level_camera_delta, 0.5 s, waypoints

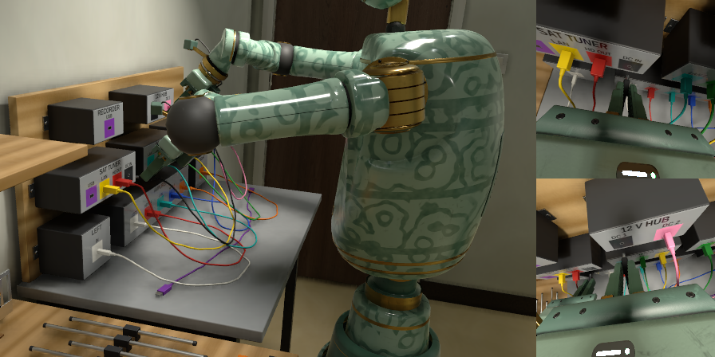R -209 221 1251, -65 74 15, 22 0 98, 10. L -243 346 1120, -64 75 16, 24 0 97, 10. Base. Camera 531, 2 29 96, 100 -7 0

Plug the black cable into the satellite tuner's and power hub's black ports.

R481502504500500500490 L479499506500498501490 B500500500
